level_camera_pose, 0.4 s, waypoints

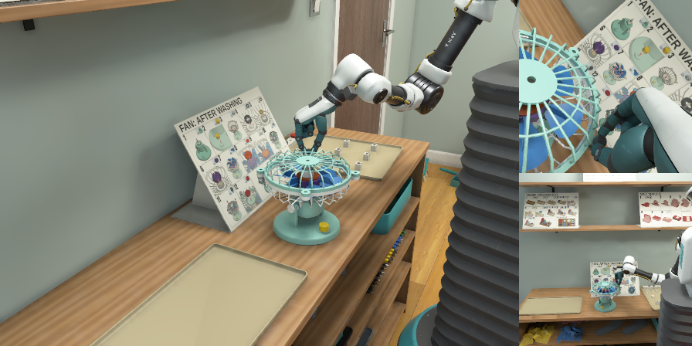R 119 453 1163, -1 100 0, -100 -1 5, 2, tips 16 35 124, 17 59 125, 6 45 63, -10 43 56, -22 42 51. Base. Camera 627, -1 41 91, 100 2 0
R530613541499600500400499505002t500500500i500500500m500500500r500500500l500500500 B500500500

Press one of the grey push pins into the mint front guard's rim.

R530614541500600500400500506000t503525489i504473487l501499500
